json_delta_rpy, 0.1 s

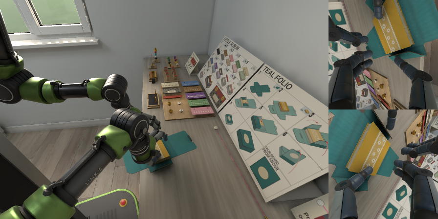R 390 20 858, 55 45 -70, 46 54 70, 47, tips 0 -32 145, 12 32 146, -12 33 147. L 384 104 861, 63 -32 -71, -57 42 -70, 48, tips 0 34 145, 12 -31 146, -12 -31 146. Base. Camera 295 -342 1346, 24 74 -63, 94 -33 -3

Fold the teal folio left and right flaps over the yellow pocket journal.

{"right": {"grip": 0.48}}
